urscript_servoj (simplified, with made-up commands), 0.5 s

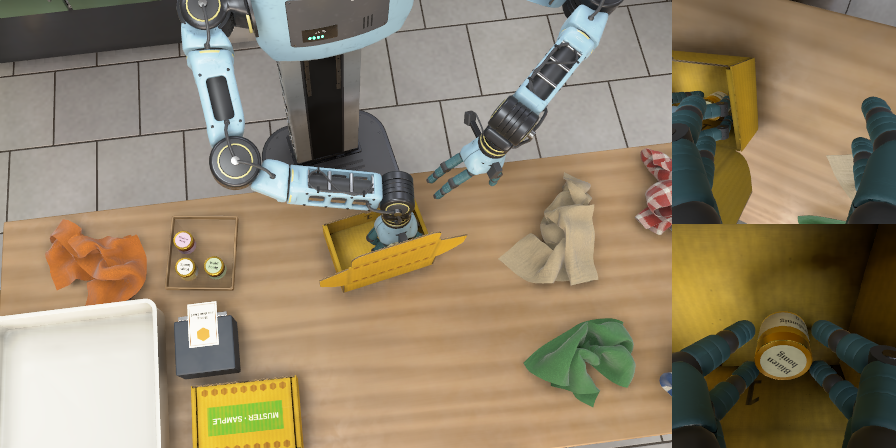R joints 71 11 -95 81 62 -76 -17, 485 18 39, 18 0 -98, -2 100 0, 41, tips 19 -29 130, 19 28 131, -19 29 131, -19 -29 131. L joints 72 64 -80 120 88 -75 -32, 416 179 150, 3 -27 -96, -6 96 -27, 112, tips 19 66 131, 19 -66 131, -19 -66 132, -19 66 131. Torso joints 787. Base. Camera 863 -200 1411, -32 7 -94, 27 96 -2
right: servoj([1.2336, 0.1847, -1.6506, 1.4081, 1.0872, -1.3278, -0.2923])
right: rq_move(161)
right: set_thumb([0.019, -0.029, 0.130])
right: set_index([0.019, 0.028, 0.131])
right: set_middle([-0.019, 0.029, 0.131])
right: set_ring([-0.019, -0.029, 0.131])
left: servoj([1.2643, 1.1192, -1.3982, 2.0925, 1.5315, -1.3051, -0.5623])
left: rq_move(0)
left: set_thumb([0.019, 0.066, 0.131])
left: set_index([0.019, -0.066, 0.131])
left: set_middle([-0.019, -0.066, 0.132])
left: set_ring([-0.019, 0.066, 0.131])
set_torso([0.787])
set_base([0.000, 0.000, 0.0000])

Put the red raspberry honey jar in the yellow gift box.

right: servoj([1.3487, 0.4848, -1.5905, 1.8031, 1.1765, -1.4497, -0.2502])
right: set_thumb([0.019, -0.029, 0.131])
right: set_index([0.019, 0.029, 0.131])
right: set_ring([-0.019, -0.030, 0.131])
left: servoj([1.2651, 1.1177, -1.3981, 2.0935, 1.5310, -1.3060, -0.5597])
left: set_ring([-0.019, 0.066, 0.132])
set_base([0.000, 0.000, 0.0002])
